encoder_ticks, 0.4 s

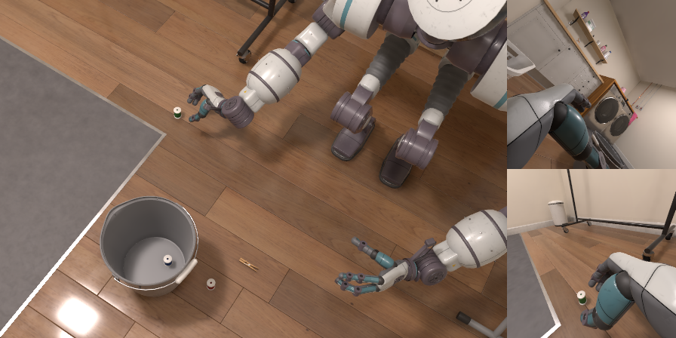R joints 13 12 17 101 -31 -80 158, 303 -626 120, 33 -50 -80, -83 -56 0, 53, tips 21 21 154, 30 95 155, 6 95 155. L joints 35 41 -32 99 3 36 100, 587 105 348, 12 -99 0, -95 -12 -30, 119, tips 21 13 152, 30 -130 154, 6 -130 154. Torso joints 73. Camera 1238 42 1913, -42 -18 -89, -52 85 8
2191,2187,2239,3194,1698,1135,3841,53,21,21,154,30,95,155,6,95,155,2445,2511,1690,3176,2081,2455,3181,119,21,13,152,30,-130,154,6,-130,154,73

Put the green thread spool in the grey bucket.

2180,2189,2264,3134,1703,1205,3858,53,21,21,154,30,95,155,6,95,154,2445,2511,1690,3176,2081,2455,3181,119,21,13,152,30,-130,154,6,-130,154,74
